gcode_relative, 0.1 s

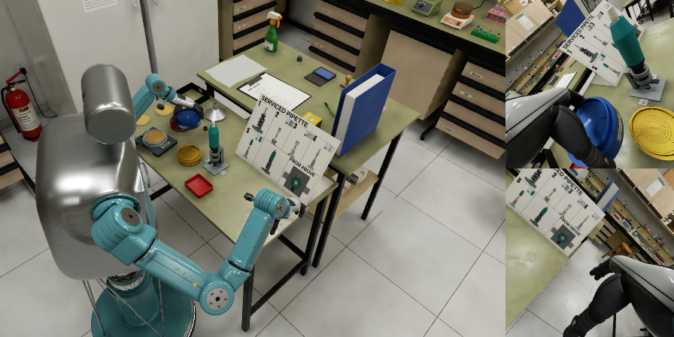R 550 -199 207, 0 0 -100, 92 39 0, 96, tips 15 -12 123, 21 106 124, 4 106 125. L 368 470 151, 4 0 -100, -100 1 -4, 96, tips 15 12 122, 21 -109 121, 4 -107 125. Base. Camera 169 -858 1226, 25 65 -72, 95 -32 4

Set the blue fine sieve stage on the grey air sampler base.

T2 G91 G1 X-21.8 Y8.3 Z-6.5 A0.1 B0.0 C0.2 S90.3
